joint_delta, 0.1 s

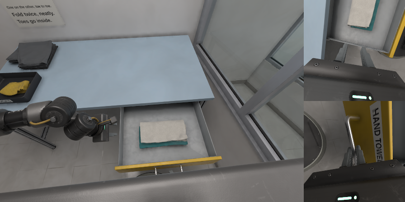R joints -21 25 -70 94 47 -16 -62, 199 -120 694, 70 25 -67, 69 0 72, 12. L joints 56 41 -88 127 -58 -44 61, 398 146 901, 29 -34 -90, -95 2 -31, 39. Torso joints 847. Base. Head -6 56. Camera 119 -8 1531, 56 -6 -83, -10 -99 0

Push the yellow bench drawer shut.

R510501505500489491506488 L501500500500499501501500 B500500500
